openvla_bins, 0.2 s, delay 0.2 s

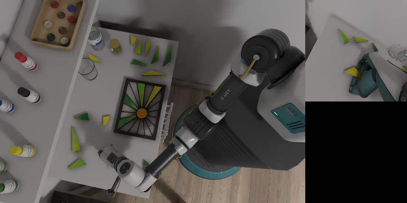R -178 247 1010, -3 21 98, -83 -55 9, 16, tips 17 25 106, 17 69 108, 7 44 74, -10 40 66, -21 39 59. Base. Camera 1038, -1 -25 -97

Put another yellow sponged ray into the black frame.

128 128 128 128 128 128 25 128 132 127 128 124 128 128 128 128 128 128 128 128 128 128 128 128 128
